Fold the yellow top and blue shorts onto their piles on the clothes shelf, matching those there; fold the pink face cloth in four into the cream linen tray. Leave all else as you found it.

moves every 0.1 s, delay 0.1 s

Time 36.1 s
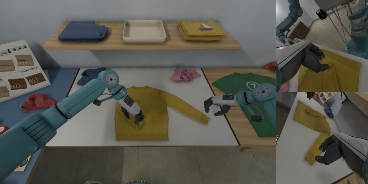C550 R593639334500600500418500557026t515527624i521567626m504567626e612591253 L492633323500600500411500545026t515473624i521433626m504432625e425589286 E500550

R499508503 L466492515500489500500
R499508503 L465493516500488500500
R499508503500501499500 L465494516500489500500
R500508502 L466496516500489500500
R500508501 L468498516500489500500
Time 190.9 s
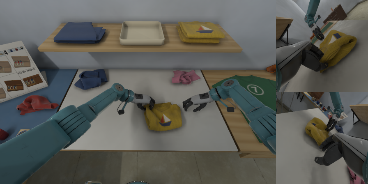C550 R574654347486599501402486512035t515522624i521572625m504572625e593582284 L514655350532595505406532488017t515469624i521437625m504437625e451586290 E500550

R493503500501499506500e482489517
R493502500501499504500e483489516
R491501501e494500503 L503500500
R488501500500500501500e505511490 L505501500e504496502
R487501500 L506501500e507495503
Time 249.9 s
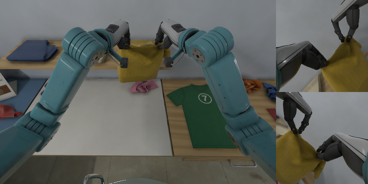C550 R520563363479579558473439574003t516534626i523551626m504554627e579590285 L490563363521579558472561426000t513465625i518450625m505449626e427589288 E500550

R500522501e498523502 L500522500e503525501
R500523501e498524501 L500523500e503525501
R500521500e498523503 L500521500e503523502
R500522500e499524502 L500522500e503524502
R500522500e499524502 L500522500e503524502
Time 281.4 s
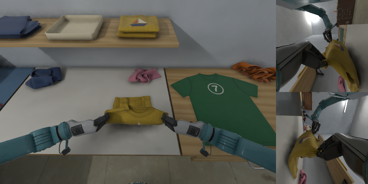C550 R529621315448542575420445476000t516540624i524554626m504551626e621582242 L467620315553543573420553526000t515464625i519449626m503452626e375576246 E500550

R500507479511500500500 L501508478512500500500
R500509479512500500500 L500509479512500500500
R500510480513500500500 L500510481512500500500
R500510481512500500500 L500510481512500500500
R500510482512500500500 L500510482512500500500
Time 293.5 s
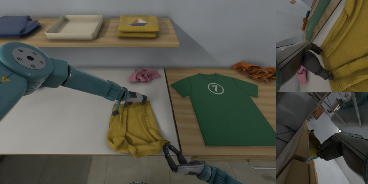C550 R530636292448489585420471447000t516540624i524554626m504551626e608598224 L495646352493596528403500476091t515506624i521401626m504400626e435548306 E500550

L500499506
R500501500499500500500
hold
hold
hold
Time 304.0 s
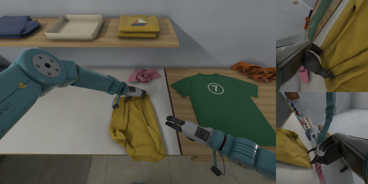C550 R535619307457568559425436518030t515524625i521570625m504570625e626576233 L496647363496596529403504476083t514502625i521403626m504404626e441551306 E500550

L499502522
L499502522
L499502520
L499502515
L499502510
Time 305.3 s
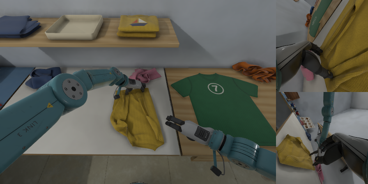C550 R535619307457568559425436518030t515524625i521570625m504570625e626577233 L495647375496596529403504476084t514502625i521403626m504404626e452565301 E500550

R493502505496495500500
R491502506496495500500
R490503506495493500500 Lt501500500
R488504507494492499500
R487505509493491499500
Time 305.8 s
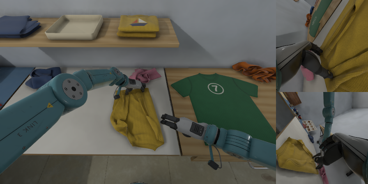C550 R530620309452571551424437515036t515522625i521572625m504572625e626573245 L495647375496596529403504476084t514502625i521403626m504404626e452565302 E500550

R485505509492490499500
R484505508492490499500
R484506508492490499500
R484507508492489499500
R484507508492489499500
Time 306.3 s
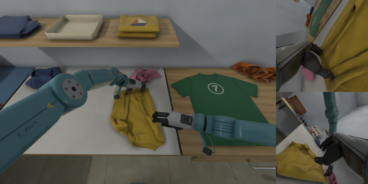C550 R522623312446578532421440510036t515522625i521572625m504572625e622566265 L495647375496596529403504476084t515503625i521403626m504404626e452565301 E500550

R483507508492490499500
R483508507492490499500
R483508507492489499500
R483508507493489499500
R483508506494489499500
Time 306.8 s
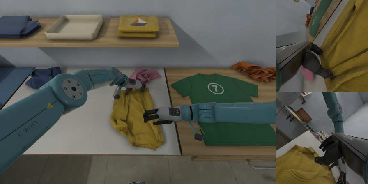C550 R514627315443581512419442504036t515522625i521573625m504572625e610560284 L495647375496596529403504476084t515503625i521403626m504404626e452565301 E500550

R484509505496489500500e468497524
R484510505498488500500e467500521
R484510505500487500500
R484512505500487499500
R484512505500488500500
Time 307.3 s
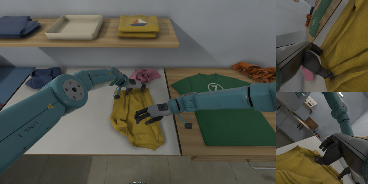C550 R505632317443582492419442488036t515522625i521573625m504572625e593560296 L495648375496596529403504476084t515503625i521403626m504404626e452565301 E500550

R483512504500488500500
R483512502500489500500
R483512502500490499500
R484511501500493500500
R485510499
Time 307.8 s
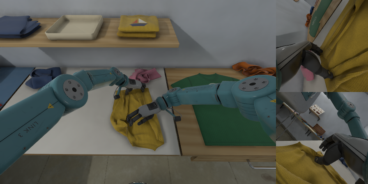C550 R496638319446582480423442472036t515522625i521573625m504572625e575566300 L495648375496596529403504476084t515503625i521403626m504404626e452565301 E500550

R487509498e490512496
R489508498e494511496
R493505499501500499500e497508497
Re499503498
R499501500500500500500
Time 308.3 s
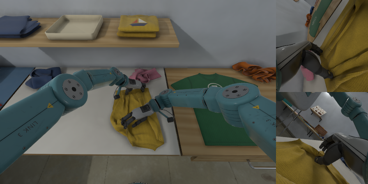C550 R490642318447582479424443469036t515522625i521573625m504572625e568572299 L495648375496596529403504476084t515503625i521403626m504404626e452565301 E500550

R500501500
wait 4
R500500501
hold
hold
hold
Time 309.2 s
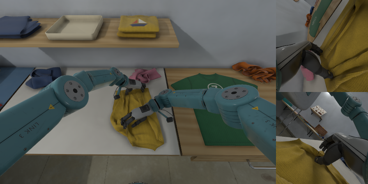C550 R490643318447582479424443469036t515522625i521573625m504572625e568573299 L495648375496596529403504476084t515503625i521403626m504404626e452566301 E500550

R499501500t500506500i500496500m500495500
R497503499
R496503499t500506500i500496500m500495500
R496503499t500505500i500496500m500495500
R496503499t500505500i500496500m500495500
R496503499t500504500i500496500m500495500
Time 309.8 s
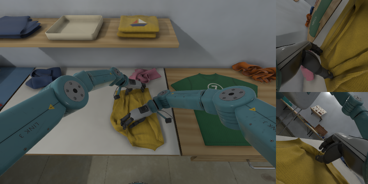C550 R488644317447582479424443469022t515529625i521567625m504565625e566574298 L495648375496596529403504476084t515503625i521403626m504404626e452566301 E500550

R495503499t500505500i500496500m500495500
R495503498t500505500i500496500m500495500
R496503498t500505500i500496500m500495500
R497502499t500505500i500496500m500495500
R498501500t500505500i500496500m500495500
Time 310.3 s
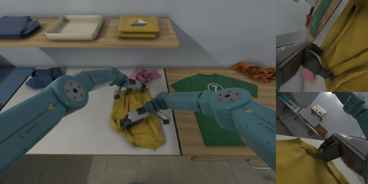C550 R486645317447582479424443469007t516536625i521561625m504557626e564575298 L495648375496596529403504476084t515503625i521403626m504404626e452566301 E500550

Rt500505500i500495500m500494500
Rt500506500i500495500m500494500
Rt500506500i500495500m500494500
Rt499506499i500494500m500494499
Rt500505499i500493500
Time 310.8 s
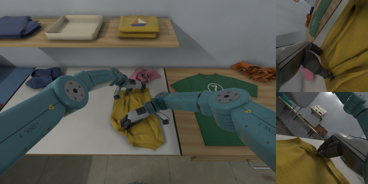C550 R486645317447582479424443469000t515541626i521555626m504551627e564575298 L495648375496596529403504476084t515503625i521403626m504404626e452566301 E500550

Rt500503498i500492498
Rt500512497i499494498m501495498
Rt501521494i498491496m501493497
Rt502529490i498487494m501492495
Rt503529489i498485493m501491494
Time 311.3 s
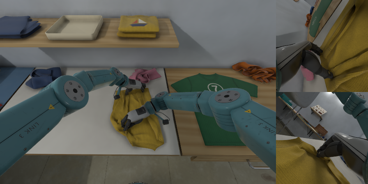C550 R486645317447582479424443469000t515540626i521552626m504549627e564575298 L495648375496596529403504476084t515503625i521403626m504404626e452566301 E500550

Rm501491495
hold
hold
hold
R499500500500501500500
R499499499500502500500
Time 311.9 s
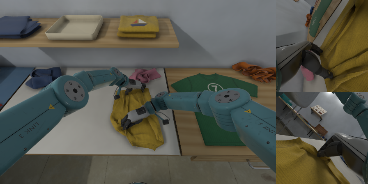C550 R486645317447582479424443469000t514541626i516554626m503550627e564575298 L495648375496596529403504476084t515503625i521403626m504404626e452566301 E500550

R500497499500503499500
R500497499501504499500
R499497498501504499500
R499496497500505499500
R499495497500506499500
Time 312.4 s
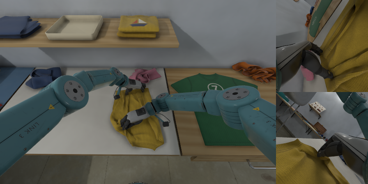C550 R485644316447583483421444474000t514541626i517554626m503550627e569573298 L495648375496596529403504476084t515503625i521403626m504404626e452566301 E500550

R499495497500506499500
R499494497500506498500
R499494496500507498500
R499495496500508498500
R499495496501509498500
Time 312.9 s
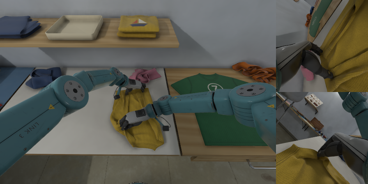C550 R485641314448584488417447482000t514542626i517554626m503550627e576570298 L495648375496596529403504476084t515503625i521403626m504404626e452566301 E500550

R499495496501509498500
R500497495500509499500
R500498495500508499500
R500499495500508498500
R500500495500509499500
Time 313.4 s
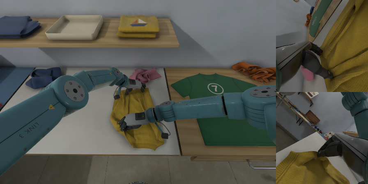C550 R484639312450586498414450496000t514542626i517554626m503549627e583570296 L495648375496596529403504476084t515503625i521403626m504404626e452566301 E500550

R500500494500509499500
R500500495500509499500
R500500495500509499500
R501500495500509499500
R501500495500509499500
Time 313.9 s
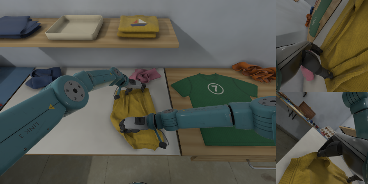C550 R484639310452587505413451509000t514542626i517554626m503549627e589575291 L495648375496596529403504476084t515503625i521403626m504404626e452566301 E500550

R501500495500509500500
R501500495500509500500
R501500495500509499500
R500500495500508499500
R501501495500508499500
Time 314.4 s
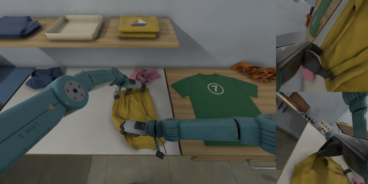C550 R485639307455588513415453524000t514542626i517554626m503549627e593582284 L495648375496596529403504476084t515503625i521403626m504404626e452566301 E500550

R501501495500509499500
R501500495500509499500
R501500495500509499500
R502501496499509499500
R502501496499509499500e499517480
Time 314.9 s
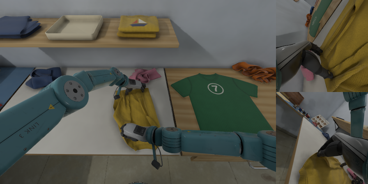C550 R486640304459589520419455538000t514542626i517554626m503549627e595590275 L495648375496596529403504476084t515503625i521403626m504404626e452566301 E500550

R502502496500509500500e499516480
R502503496500508500500e498514482
R502503496500507499500
R502503496499507499500
R502503497500506499500
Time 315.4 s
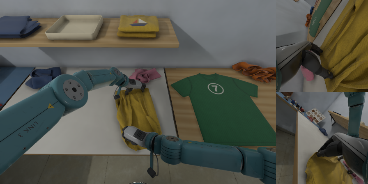C550 R487640303463590524425456549000t514542626i517554626m503549627e594597266 L495648375496596529403504476084t515503625i521403626m504404626e452565301 E500550

R503503498500505499500
R503503498500505500500
R502503498500505500500
R501502498
R501501499499502499500
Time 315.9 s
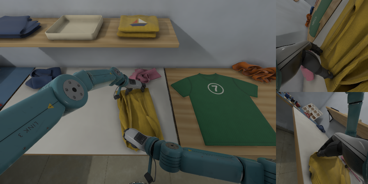C550 R489642301467590527430457557000t514542626i517554626m503549627e593601260 L495648375496596529403504476084t515503625i521403626m504404626e452565301 E500550

hold
R500501500500501500500
hold
R500500500
hold
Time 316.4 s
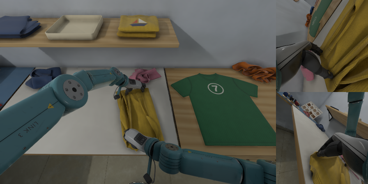C550 R489642301468591527431458558000t514542626i517554626m503549627e593602259 L495648375496596529403504476084t515503625i521403626m504404626e452565301 E500550

hold
L499497500t500495500i500503500m500501500
L497493500t501488501i500508501m500504500
L495487499t501481501i500512501m500506500
L493484498t501482500i500511501m500507500e479476509
L489485499500501500500t500486499i500509500m500506500e477482505
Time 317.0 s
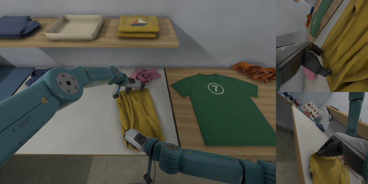C550 R489642301468591527431458558000t514542626i517554626m503549627e593602259 L494645375496596529403503476067t516491626i521411627m504408626e448560303 E500550

L486489499500502499500t500490497i500508498m500507499
L482492498499503499500t499502499i500491498m500502500
L487496499t499500500i500494499m500505500
Lt499500501i500501500m500510501
L499500500i500512500m500512500
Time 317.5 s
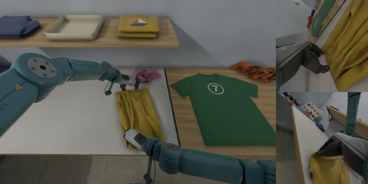C550 R489642301468591528431458558000t514542626i517554626m503549627e593602259 L488639374498596529402504479050t515480624i521413625m504416625e438553305 E500550

Lt500496500i500512500m500512500
Lt500495500i500512500m500506500
Li500506500m500506500
Li500506500
Lt500494498i500504499m500503499
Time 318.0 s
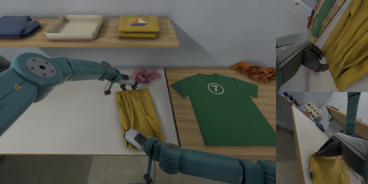C550 R489642301468591528431458558000t514542626i517554626m503549627e593602259 L487639374498596528402504479030t515475625i521429626m504430626e438553305 E500550

L499500500t500499500i500503500m500502500
L496500499
L492500499500501500500
L487500499499502499500
L483501499e484505498
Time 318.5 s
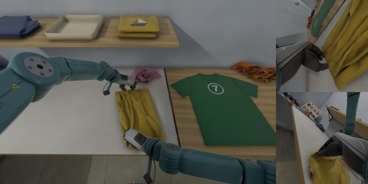C550 R489642301468591528431458558000t514542626i517554626m503549627e593602259 L486639374498596528402504479024t515472625i521434626m504434626e437553305 E500550

L481501499499501499500e481506497
L481501498499502500500e482506497
L481501498499502500500e484505496
L481504497
L481506498
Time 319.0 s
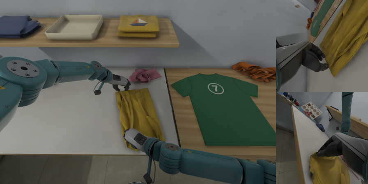C550 R489642301468591528431458558000t514542626i517554626m503549627e593602259 L476640373500596527402505482024t515473625i521434626m504434626e428556304 E500550

L483509498
L488512499
L494513499
L498511500
L500508500
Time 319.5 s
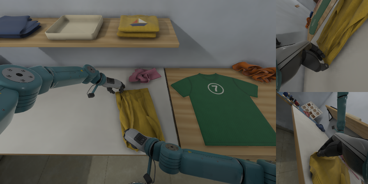C550 R489642301468591528431458558000t514542626i517554626m503549627e593602259 L469645372500596526402505483024t515473625i521434626m504434626e425560302 E500550

L500505500
L500502500
hold
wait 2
L500501500
L500502500
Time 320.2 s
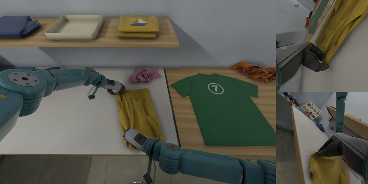C550 R489642301468591528431458558000t514542626i517554626m503549627e593602259 L469647372500596526402505483024t515473625i521434626m504434626e426562302 E500550

L500503500
L500503500
L500503500
L500503500
L500504500
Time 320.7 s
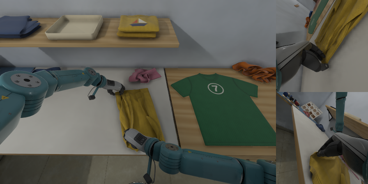C550 R489642301468591528431458558000t514542626i517554626m503549627e593602259 L469648372500596527402505482024t515473625i521434626m504434626e427563302 E500550

hold
L500503499
Lt500499499
Lt501499499
hold
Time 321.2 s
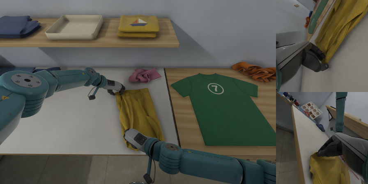C550 R489642301468591528431458558000t514542626i517554626m503549627e593602259 L469648372500596527402505482023t515472624i521434625m504434626e427563302 E500550

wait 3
Lt500498501i500504500m500505500
L500503500t500497501i500505500m500506500
L501503500t500496500i500505500m500506500
Lt500495500i500505500m500506500
L501503500t500494500i500505500m500506500
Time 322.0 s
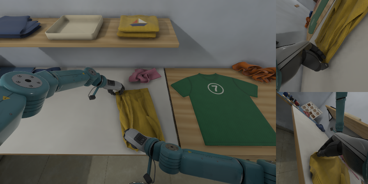C550 R489642301468591528431457558000t514542626i517554626m503549627e593602259 L469648372500596527402505482016t515470625i521439625m504440626e427564302 E500550

L501503499i500505500m500506500
L501503499t500495500i500506500m500506500
L500503500t500494500i500506500m500506500
L500503500t500494500i501506500m500506500
L500504500t500494500i501507499m500504499
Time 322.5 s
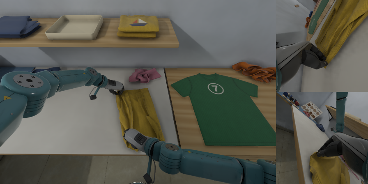C550 R489642301468591528431457558000t514542626i517554626m503549627e593602259 L470648373500596527402505482000t515462625i521446626m504449626e428564302 E500550

L500504499t500492499
Lt500492499i500503499
L500503499t501490497i499506498m501503499
Lt502483494i498511496m501505498
Lt503475490i497516493m501507496
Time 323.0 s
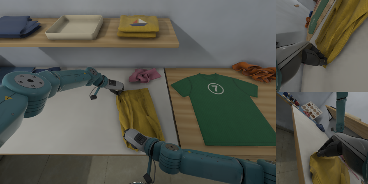C550 R489642301468591528431458558000t514542626i517554626m503549627e593602259 L471648373500596527402505482000t515460626i522450626m504453625e429564302 E500550

hold
Lm500507496
hold
Li495511495
hold
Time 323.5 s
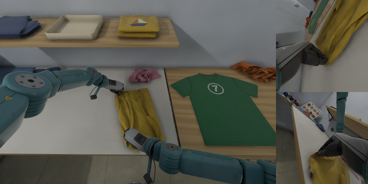C550 R489642301468591528431457558000t514542626i517554626m503549627e593602259 L471648373500596527402505482000t514455624i525454624m504454625e429564302 E500550

Li496512494
hold
Li499513494
Lt504482493i497511495
hold
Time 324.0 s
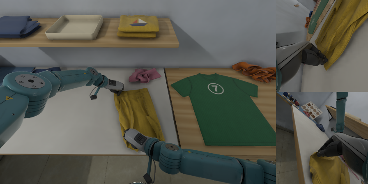C550 R489642301468591528431457558000t514542626i517554626m503549627e593602259 L471648373500596527402505482000t513452624i523455624m503453625e429564302 E500550

Li498512494
hold
hold
hold
hold
L500499499
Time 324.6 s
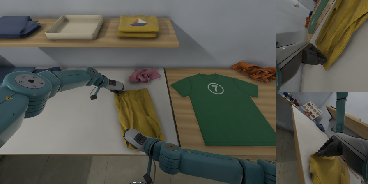C550 R489642301468591528431458558000t514542626i517554626m503549627e593602259 L471648373500596527402505482000t512451624i521454624m502452626e429564302 E500550

L500495499
R500499500 L501491500501501500500
R500498500 L502488501
R501498500 L503486501502500501500
L505487500502500502500
